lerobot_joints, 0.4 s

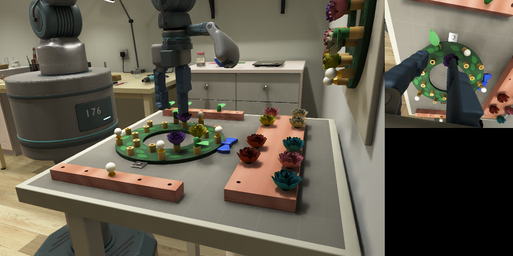R joints 7 37 108 0 35 82, 555 -68 858, 1 0 -100, 100 2 1, 44. Torso joints 165. Camera 942 -617 1024, -52 80 -31, 84 53 -5
{"j1.pos": 7.3, "j2.pos": 37.1, "j3.pos": 107.7, "j4.pos": -0.3, "j5.pos": 34.7, "j6.pos": 81.9, "grip.pos": 48, "t1.pos": 164.6}

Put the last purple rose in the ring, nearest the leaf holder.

{"j1.pos": 6.9, "j2.pos": 36.2, "j3.pos": 108.1, "j4.pos": -0.3, "j5.pos": 35.5, "j6.pos": 82.3, "grip.pos": 48, "t1.pos": 164.4}
